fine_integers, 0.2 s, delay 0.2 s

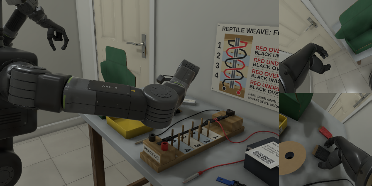R 612 -268 17, 0 0 -100, 48 88 0, 68, tips 15 6 125, 24 88 126, 6 88 125, -10 40 66, -21 39 60. L 407 244 261, 0 0 -100, -98 17 0, 28, tips 15 -26 124, 23 -68 125, 7 -69 126, -10 -40 66, -22 -39 60. Base. Camera -178 -810 440, 69 63 -34, 67 -74 -1
61213,-26800,1742,-7739,-30436,-45,6780,1511,560,12463,2352,8850,12564,638,8830,12513,-971,4026,6586,-2126,3888,5966,40659,24435,26093,20179,-24038,30,2803,1516,-2552,12426,2350,-6850,12537,655,-6860,12553,-1001,-4001,6615,-2156,-3913,5964,0,0,0

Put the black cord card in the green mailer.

61233,-26836,1551,-7741,-30447,-47,5961,1511,960,12463,2352,8450,12564,638,8306,12514,-1022,4012,6586,-2152,3876,5900,40649,24428,26103,20184,-24044,46,2826,1511,-2533,12427,2347,-6857,12535,652,-6867,12550,-1005,-4007,6576,-2094,-3916,5985,0,0,0
